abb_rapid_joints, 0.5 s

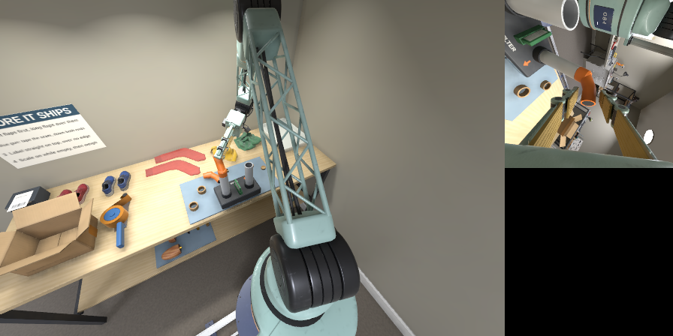R joints 31 53 98 31 94 -91, 592 -137 300, -40 84 -36, -40 19 90, 56. Torso joints 226. Base. Camera 39 156 856, 51 -47 -73, -68 -73 0
MoveAbsJ [31.1,53.0,97.6,30.9,94.1,-90.6], vmax, fine, tool0;
g_MoveTo 56.0;
Set_torso [226.2];
Set_base [0.0,0.0,0.0];

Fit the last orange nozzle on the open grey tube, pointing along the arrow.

MoveAbsJ [32.8,53.4,91.0,29.5,97.0,-90.0], vmax, fine, tool0;
